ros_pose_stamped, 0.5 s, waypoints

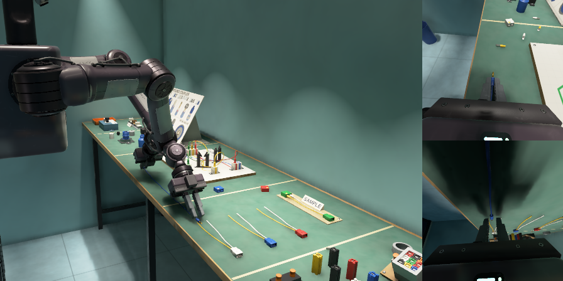R 481 -170 24, 3 -71 -71, 100 4 0, 16. L 485 340 25, 2 71 -71, 100 -2 0, 7. Base. Camera 6 -1085 526, 48 84 -25, 87 -49 2
right_pose: {position: {x: 0.4805, y: -0.1698, z: 0.0239}, orientation: {x: 0.640, y: 0.665, z: -0.266, w: 0.277}}
right_gripper: {position: 0.0157}
left_pose: {position: {x: 0.4852, y: 0.3397, z: 0.0249}, orientation: {x: -0.661, y: -0.645, z: -0.274, w: 0.268}}
left_gripper: {position: 0.0068}
base: {forward: 0.0000, left: 0.0000, turn_left: 0.000}

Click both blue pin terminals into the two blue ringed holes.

right_pose: {position: {x: 0.4798, y: -0.1695, z: 0.0130}, orientation: {x: 0.641, y: 0.666, z: -0.265, w: 0.275}}
right_gripper: {position: 0.0000}
left_pose: {position: {x: 0.4850, y: 0.3396, z: 0.0250}, orientation: {x: -0.661, y: -0.645, z: -0.274, w: 0.269}}
left_gripper: {position: 0.0000}
base: {forward: 0.0000, left: 0.0001, turn_left: 0.000}
